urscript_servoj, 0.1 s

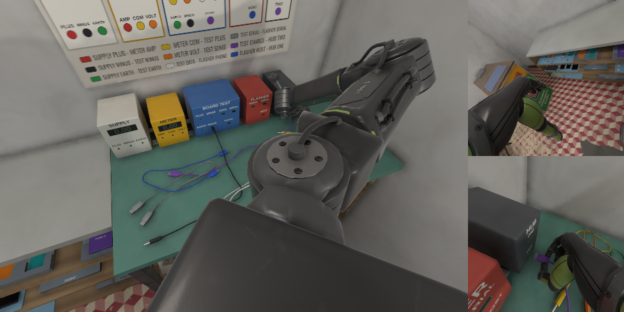R joints 79 113 -120 91 -142 57 -28, 115 -776 25, 27 -31 -91, -68 -73 5, 4, tips 19 33 106, 18 59 108, 7 45 62, -10 43 55, -23 42 50. L joints 109 96 -85 142 81 -80 46, 331 325 259, 0 0 -100, -100 0 0, 96, tips 15 12 123, 21 -106 124, 4 -106 125, -13 -107 122, -28 -104 102. Torso joints 462. Base. Head -67 50. Camera 50 -72 578, 26 -60 -76, -92 -39 0
servoj([1.3799, 1.9804, -2.1027, 1.5952, -2.4865, 1.0009, -0.4925]) # right
rq_move(244) # right
set_thumb([0.019, 0.033, 0.106]) # right
set_index([0.018, 0.059, 0.108]) # right
set_middle([0.007, 0.045, 0.062]) # right
set_ring([-0.010, 0.043, 0.055]) # right
set_little([-0.023, 0.042, 0.050]) # right
servoj([1.9063, 1.6801, -1.4909, 2.4731, 1.4144, -1.4025, 0.8086]) # left
rq_move(0) # left
set_thumb([0.015, 0.012, 0.123]) # left
set_index([0.021, -0.106, 0.124]) # left
set_middle([0.004, -0.106, 0.125]) # left
set_ring([-0.013, -0.107, 0.122]) # left
set_little([-0.028, -0.104, 0.102]) # left
set_torso([0.462])
set_base([0.000, 0.000, 0.0000])
set_head([-1.1657, 0.8640])

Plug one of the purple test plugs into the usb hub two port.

servoj([1.3775, 1.9604, -2.1016, 1.5691, -2.4782, 0.9934, -0.5059]) # right
rq_move(255) # right
set_thumb([0.019, 0.040, 0.103]) # right
set_index([0.020, 0.049, 0.101]) # right
set_ring([-0.011, 0.043, 0.055]) # right
set_little([-0.022, 0.041, 0.050]) # right
set_base([0.000, 0.000, 0.0001])
